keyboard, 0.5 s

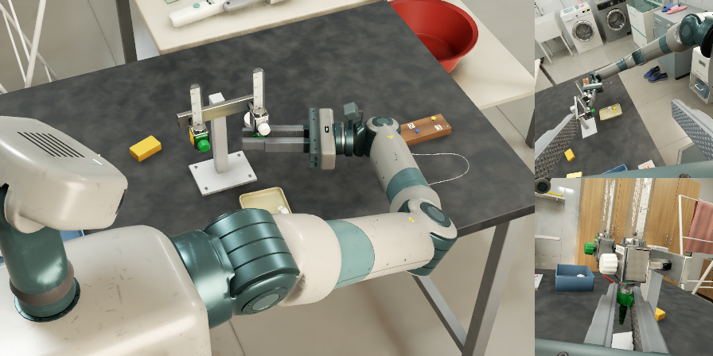R -48 1190 1257, -100 0 1, 1 0 100, 18. L -476 744 917, 84 51 17, 13 11 -99, 128. Camera 1329, -1 72 70, 100 1 0

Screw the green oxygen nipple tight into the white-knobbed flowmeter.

R> d2 w4 e6 z24
